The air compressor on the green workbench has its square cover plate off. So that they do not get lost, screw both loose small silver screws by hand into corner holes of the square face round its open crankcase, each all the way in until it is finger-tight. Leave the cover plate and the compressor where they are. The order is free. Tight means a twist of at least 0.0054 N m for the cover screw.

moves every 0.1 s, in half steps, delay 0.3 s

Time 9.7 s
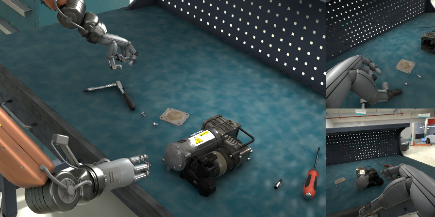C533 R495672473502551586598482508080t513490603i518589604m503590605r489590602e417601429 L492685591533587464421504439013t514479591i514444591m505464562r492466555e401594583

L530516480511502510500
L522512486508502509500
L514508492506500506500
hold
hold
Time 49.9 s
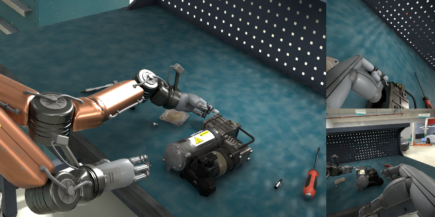C533 R495672473502551586598482508080t513490603i518589604m503590605r489590602e417601429 L555698566588517456468453418000t518463567i514458605m505463563r491466556e453674508

L488514488
L489522490i500502499
L491528494
L493532497i499505499
L497532499
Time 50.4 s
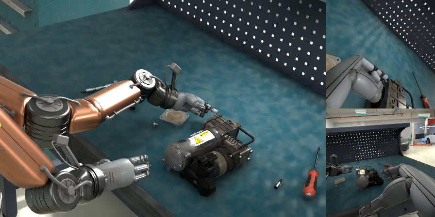C533 R495672473502551586598482508080t513490603i518589604m503590605r489590602e417601429 L553697564589515457468454417000t518463567i515454606m505463563r491466556e452674505

L501532502i499506498
L513510502i500504498
R500498500 L512496509i500504498
L508488509i500503499
L505484504i499500500
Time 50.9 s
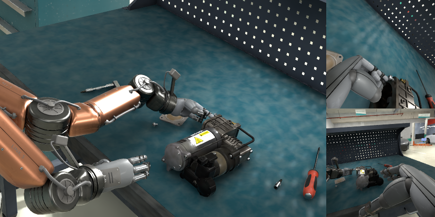C533 R495672472502551586598482508080t513490603i518589604m503590605r489590602e417601429 L553702564588517456468453418000t518463567i514460604m505463563r491466556e452676506

L502484499i500502499
L499484494i500504498
L495486491
L489488490
L485492498i500503499
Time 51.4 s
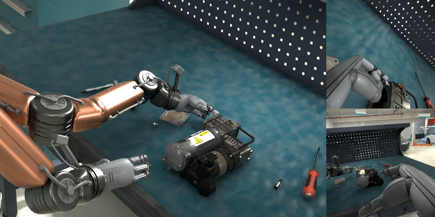C533 R495672473502551586598482508080t513490603i518589604m503590605r489590602e417601429 L555699566588517456468453418000t518463567i514459605m505463563r491466556e453674508

R500500500 L484494508i500501500
L488496507i500499501
Li500498501
L500498500i499497501
hold
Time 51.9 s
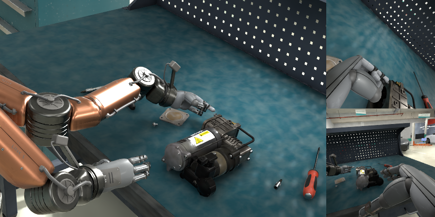C533 R495672472502551586598482508080t513490603i518589604m503590605r489590602e417601429 L552696565588517456468453418000t518463567i515463603m505463563r491466556e452673506

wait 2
L507512512
L512524523
L509520518
hold
L500498500
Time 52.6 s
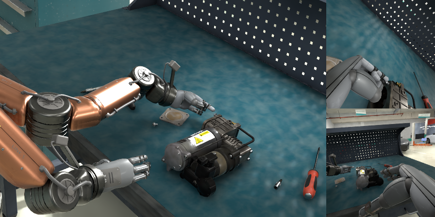C533 R495672472502551586598482508080t513490603i518589604m503590605r489590602e417601429 L552697566588517456468453418000t518463567i515461604m505463563r491466556e453673507

hold
hold
hold
L499484494
L500474488501500502500
L505486485
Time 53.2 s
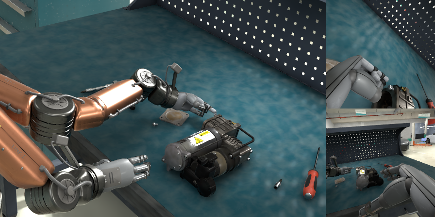C533 R495672472502551586598482508080t513490603i518589604m503590605r489590602e417601429 L553700569588517456468453418000t518463567i515461604m505463563r491466556e454675510

L509502485
L504506488
L493502488
L488502488
L488506488
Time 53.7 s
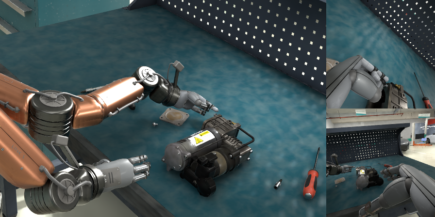C533 R495672472502551586598482508080t513490603i518589604m503590605r489590602e417601429 L554697566588518456468453417000t518463567i515461604m505463563r491466556e454672508

L490512492
L493514497
L498514501
L502516503
L507514507i499495502
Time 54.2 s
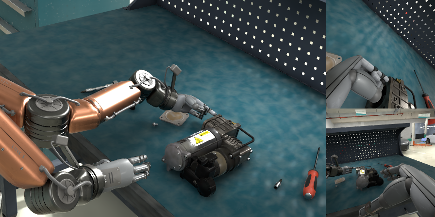C533 R495672472502551586598482508080t513490603i518589604m503590605r489590602e417601429 L552698563588518456468453417000t518463567i515462604m505463563r491466556e452673505

L511508510i499495502
L511498510
L511492510
L510490508i500501500
L505488504i500501500
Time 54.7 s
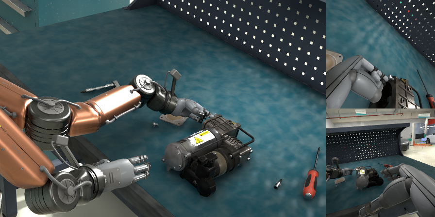C533 R495672472502551586598482508080t513490603i518589604m503590605r489590602e417601429 L553702564588518456468453417000t518463567i514459605m505463563r491466556e452676506

L500484500
L498482497
L495486491
L491492489i500502500
L488500488
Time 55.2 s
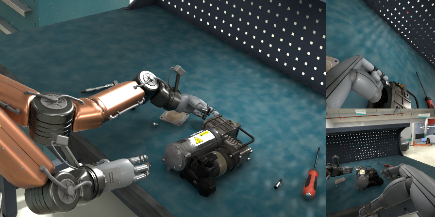C533 R495672472502551586598482508080t513490603i518589604m503590605r489590602e417601429 L555699566588518456468453417000t518463567i514459605m505463563r491466556e454674508

L488506488
L489514490i500502499
L493514497i500501500
L498514501
L502514503i500499500
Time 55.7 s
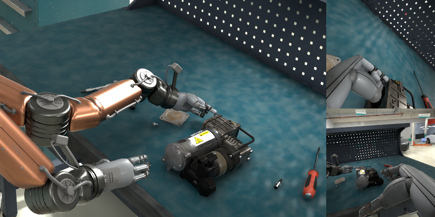C533 R495672472502551586598482508080t513490603i518589604m503590605r489590602e417601429 L553697563588518456468453417000t518463567i515462604m505463563r491466556e452673505

L506512506i499496501
L509508511i500497501
L512500512
L511494510i499497501
L509488506i499496501
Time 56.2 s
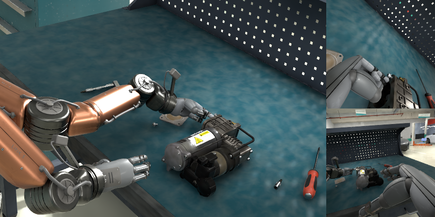C533 R495672472502551586598482508080t513490603i518589604m503590605r489590602e417601429 L552701563588518456468453418000t518463567i515463603m505463563r491466556e452675506

L507484503i499496501
L503484501i499496501
L500484496i499497501
L495488491
L489492490
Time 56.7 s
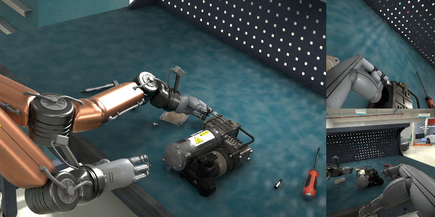C533 R495672473502551586598482508080t513490603i518589604m503590605r489590602e417601429 L555700566588518456468453417000t518463567i514460605m505463563r491466556e454674509

L488498488i500501500
L488504488i500501500
L489512490
L490520492
L492526495i500504499
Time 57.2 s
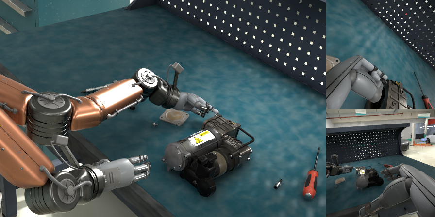C533 R495672473502551586598482508080t513490603i518589604m503590605r489590602e417601429 L554697564588517456468454417000t518463567i514455606m505463563r491466556e453672506

L496530498i499506498
L500532500i499506498
L512514500498502501500i500505498
R500498500 L512500509i500505498
L509494511i500504499
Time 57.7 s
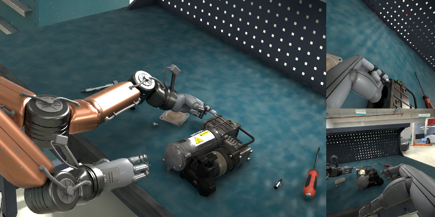C533 R495672473502551586598482508080t513490603i518589604m503590605r489590602e417601429 L552700564588517457468454417000t518463567i515457605m505463563r491466556e452675506

L510488508
R500500500 L507484503i501504498
L502484499i500503499
L497484495i500503499
L492488491
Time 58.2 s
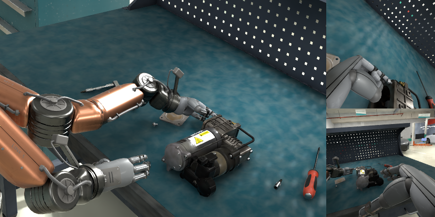C533 R495672473502551586598482508080t513490603i518589604m503590605r489590602e417601429 L555701565588517456468453418000t518463567i514460605m505463563r491466556e453675508

L491494489i500503499
L488500488
L488506488i500501500
L490512492
L493512497i500499500
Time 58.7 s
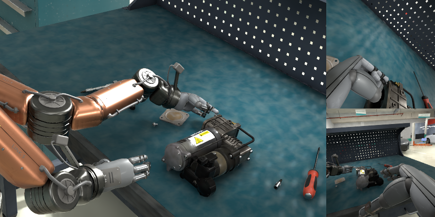C533 R495672472502551586598482508080t513490603i518589604m503590605r489590602e417601429 L554697564588517456468453418000t518463567i515462604m505463563r491466556e453672507

L498512501i500499500
L502514503i500499500
L505512509
L509508511i499497501
L512500512
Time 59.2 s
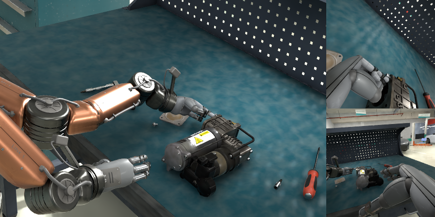C533 R495672472502551586598482508080t513490603i518589604m503590605r489590602e417601429 L552700562588517456468453418000t518463567i515464603m505463563r491466556e452674505

L512494509i499497501
L510488505i499497501
L507484503i499496501
L502482499
L498484497
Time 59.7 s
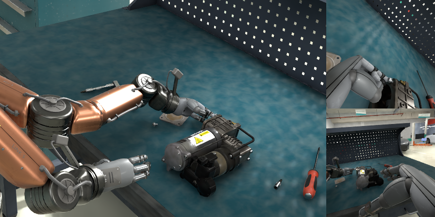C533 R495672473502551586598482508080t513490603i518589604m503590605r489590602e417601429 L554702565588518456468453418000t518463567i515461604m505463563r491466556e453675508

L493488493i499497501
L490488492
L486490497i499498500
L483492503i500501500
L488496507i500502499
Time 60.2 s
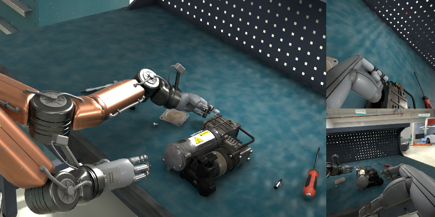C533 R495672472502551586598482508080t513490603i518589604m503590605r489590602e417601429 L555698565588517456468453418000t518463567i514458605m505463563r491466556e453672508

Li500503499
L498500501
Li500502499
L501502502
L507512512i500502500
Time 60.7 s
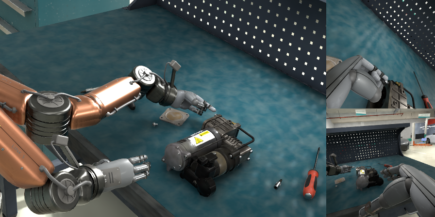C533 R495672472502551586598482508080t513490603i518589604m503590605r489590602e417601429 L552696565588517456468453418000t518463567i514459605m505463563r491466556e453672506

L512522523
L509518518
Li500499501
hold
hold
